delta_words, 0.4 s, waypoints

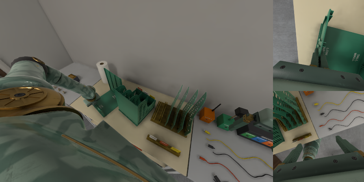R 414 351 94, 0 100 0, 81 0 -59, 110. L -362 658 440, -20 96 18, 68 0 74, 4. Base. Head 36 48. Camera 737, 0 74 67, 100 0 0

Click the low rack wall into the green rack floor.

R left 2 away 3 tipaway 0 L up 8 near 1 tipaway 0 close 3 B500500500
